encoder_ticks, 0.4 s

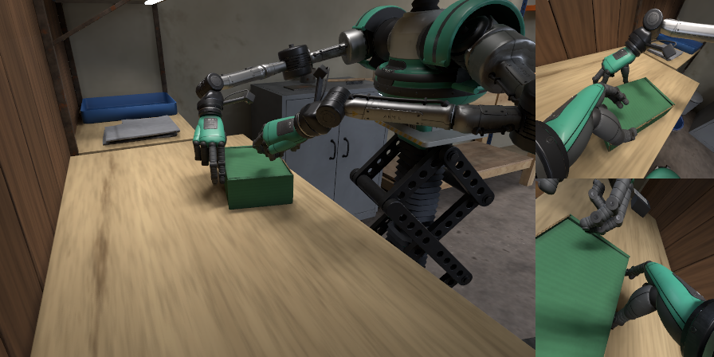R joints 82 2 -82 40 108 -60 -58, 606 83 903, 1 4 -100, 9 100 4, 95, tips 15 -8 124, 24 101 126, 6 102 125, -10 40 66, -21 39 59. L joints 40 71 -45 119 95 -38 31, 460 131 971, -18 -67 -72, -97 25 1, 50, tips 15 -15 124, 23 -79 125, 6 -80 125, -10 -41 66, -22 -39 59. Torso joints 275. Base. Camera 642 912 1241, -18 -90 -40, -98 19 -1
2985,2075,1120,2502,3275,1364,1389,95,15,-8,124,24,101,126,6,102,125,-10,40,66,-21,39,59,2507,2861,1531,3397,3124,1618,2397,50,15,-15,124,23,-79,125,6,-80,125,-10,-41,66,-22,-39,59,275,0,0,2048

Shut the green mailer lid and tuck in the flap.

2992,2083,1123,2512,3277,1353,1404,92,15,-6,124,24,102,126,6,100,125,-10,40,67,-21,39,59,2511,2869,1540,3392,3150,1596,2343,46,15,-18,124,23,-76,125,6,-77,125,-10,-41,67,-21,-39,59,275,0,0,2048
